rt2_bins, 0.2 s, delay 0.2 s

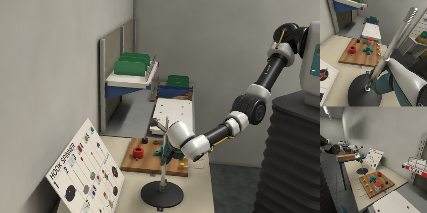R 496 -316 128, 18 -31 -93, -88 -48 -1, 6, tips 17 34 124, 25 53 125, 6 57 126, -10 43 56, -22 42 51. Base. Camera 1223 509 764, -60 -72 -35, -78 62 6

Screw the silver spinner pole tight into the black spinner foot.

0 128 128 128 128 128 128 255 128 128 128 128 128 128 128 128 128 128 128 128 128 128 128 128 128 128
